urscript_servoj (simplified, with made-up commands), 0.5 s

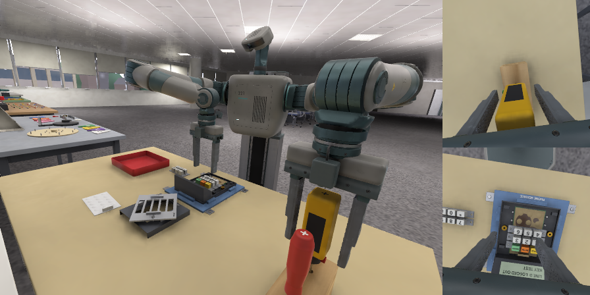R joints 100 23 -104 121 -87 77 -72, 468 -46 85, 0 -1 -100, 19 98 -1, 82. L joints 99 36 -103 60 100 -87 8, 761 365 131, 0 0 -100, 25 97 0, 77. Torso joints 643. Base. Camera 1103 351 376, -85 -44 -27, -47 88 5
right: servoj([1.7487, 0.3938, -1.8153, 2.1166, -1.5182, 1.3437, -1.2491])
right: rq_move(91)
left: servoj([1.7245, 0.6248, -1.8015, 1.0406, 1.7475, -1.5108, 0.1454])
left: rq_move(102)
set_torso([0.643])
set_base([0.000, 0.000, 0.0000])

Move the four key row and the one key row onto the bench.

right: servoj([1.6754, 0.3250, -1.8551, 2.0527, -1.6059, 1.3054, -1.2340])
left: servoj([1.7253, 0.6257, -1.8012, 1.0415, 1.7480, -1.5113, 0.1454])
set_base([0.000, 0.000, 0.0002])
